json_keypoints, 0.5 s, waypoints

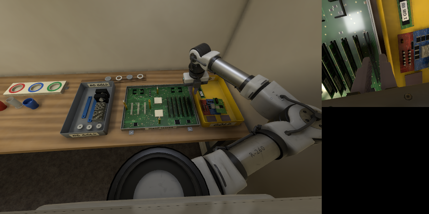R 690 -193 913, 1 -9 -100, 3 -100 9, 14. Base. Head -2 54. Camera 243 -3 1410, 58 -2 -81, -4 -100 0
{"arm": {"points": [688.5, -182.2, 1032.2, 689.7, -175.9, 911.2, 690.6, -210.0, 914.2]}, "base": [0.0, 0.0, 0.000], "head": [-0.039, 0.951]}

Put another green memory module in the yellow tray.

{"arm": {"points": [655.8, -163.9, 1014.4, 655.5, -146.5, 894.5, 656.5, -180.7, 894.4]}}
